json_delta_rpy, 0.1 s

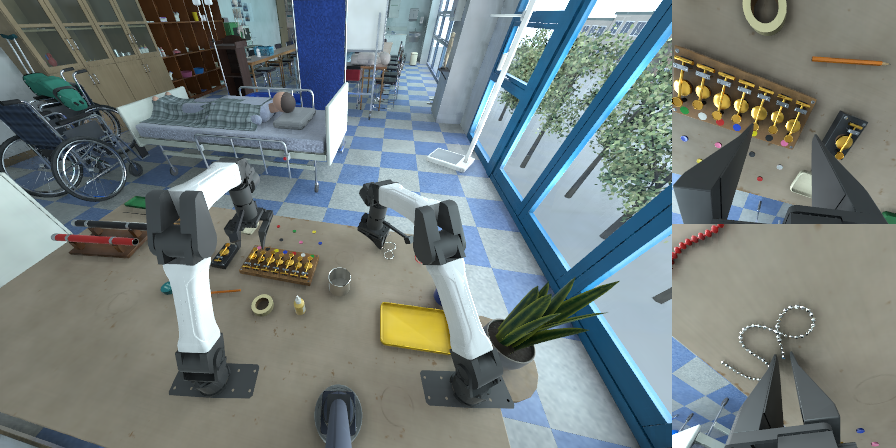R 499 -151 13, 9 4 -100, -85 52 -5, 16. L 399 292 107, -6 -3 -100, 1 100 -3, 75. Camera -77 3 651, 73 2 -68, 3 -100 0

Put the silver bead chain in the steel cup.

{"right": {"position": {"x": -1.2, "y": 0.8, "z": -0.1}, "rotation": {"roll": -0.1, "pitch": 0.2, "yaw": 0.1}, "grip": 0.18}}
